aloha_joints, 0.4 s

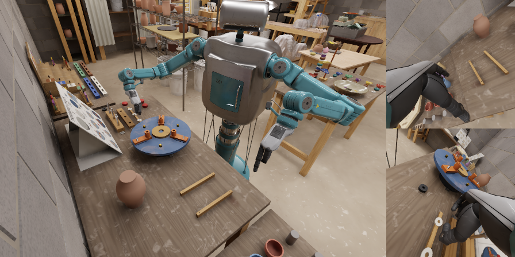R joints 31 48 -9 87 83 -87 -61, 476 -365 64, 0 0 -100, 37 93 0, 23, tips 16 19 107, 17 72 108, 6 44 74. L joints 36 75 -15 120 64 -77 34, 474 387 212, 0 -1 -100, -100 -1 0, 72, tips 15 12 123, 16 -106 124, 6 -44 74. Torso joints 288. Base. Camera 1003 504 706, -61 -51 -61, -66 75 3
[0.629, 1.309, -0.267, 2.092, 1.123, -1.350, 0.598, 0.75, 0.015, 0.012, 0.123, 0.016, -0.106, 0.124, 0.006, -0.044, 0.074, 0.535, 0.844, -0.150, 1.521, 1.441, -1.512, -1.068, 0.24, 0.016, 0.019, 0.107, 0.017, 0.072, 0.108, 0.006, 0.044, 0.074, 0.288, 0.000, 0.000, 0.000]

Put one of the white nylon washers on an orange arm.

[0.629, 1.309, -0.267, 2.092, 1.122, -1.350, 0.598, 0.75, 0.016, 0.011, 0.124, 0.016, -0.105, 0.124, 0.006, -0.044, 0.075, 0.527, 0.834, -0.157, 1.502, 1.433, -1.499, -1.086, 0.22, 0.016, 0.022, 0.107, 0.017, 0.072, 0.107, 0.006, 0.043, 0.074, 0.288, 0.000, 0.000, 0.000]
